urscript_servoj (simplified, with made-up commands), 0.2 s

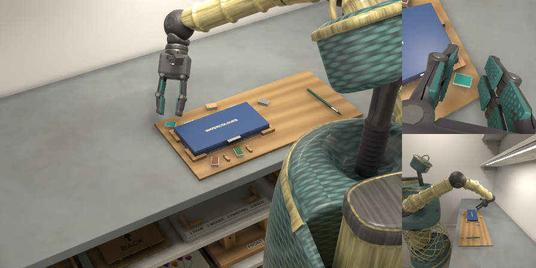R joints 122 -5 45 77 3 -76 61, 645 249 832, -63 27 -73, 40 92 -1, 39. Torso joints 419. Camera -638 466 1827, 75 -18 -64, -23 -97 -1
servoj([2.1278, -0.0918, 0.7804, 1.3414, 0.0555, -1.3332, 1.0644])
rq_move(166)
set_torso([0.419])

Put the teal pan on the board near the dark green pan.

servoj([2.1255, -0.0923, 0.7792, 1.3415, 0.0550, -1.3319, 1.0627])
rq_move(178)
